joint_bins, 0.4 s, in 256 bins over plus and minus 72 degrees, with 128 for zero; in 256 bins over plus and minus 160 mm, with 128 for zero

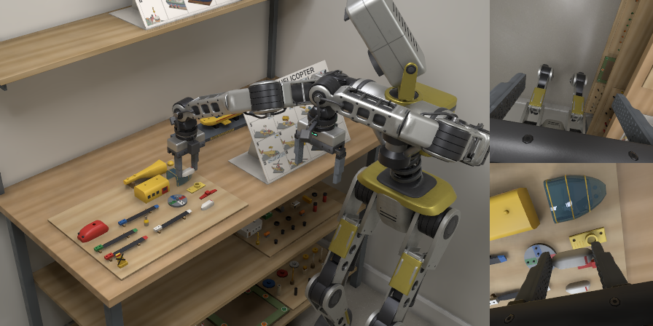R joints 105 -1 116 89 73 65 10, 402 -495 85, 1 -1 -100, -100 3 -1, 50. L joints 119 13 -90 85 117 -98 74, 403 2 322, 0 0 -100, 0 -100 0, 110. Torso joints 385. Base. Camera 1505 817 1200, -61 -59 -54, -70 71 2

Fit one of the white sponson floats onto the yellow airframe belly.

132 151 120 134 127 128 101 93 128 128 128 128 128 128 128 255 128 128 128 128
